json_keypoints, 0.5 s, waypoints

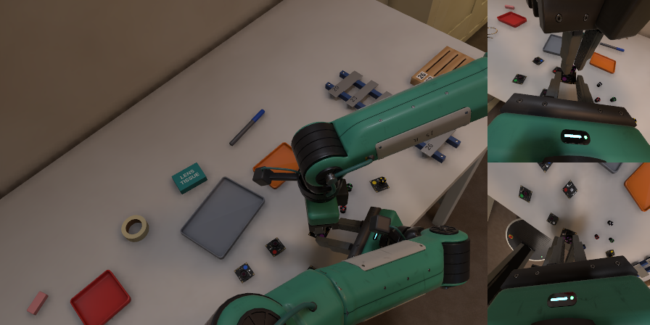R 612 -47 139, -2 2 -100, 81 -59 -3, 18. L 592 -52 115, 83 33 -46, 37 -93 0, 31. Camera 360 204 870, 51 -26 -82, -62 -77 -13
{"right": {"points": [614.2, -49.8, 258.6, 597.2, -35.8, 139.2, 627.5, -57.9, 138.2]}, "left": {"points": [493.2, -91.7, 170.0, 601.7, -75.8, 115.1, 582.8, -28.7, 114.9]}}

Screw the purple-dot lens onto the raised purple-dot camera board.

{"right": {"points": [614.6, -49.6, 257.9, 596.5, -56.1, 137.9, 628.7, -37.0, 137.9]}, "left": {"points": [493.0, -91.4, 170.0, 599.7, -71.0, 115.1, 584.5, -33.0, 115.0]}}
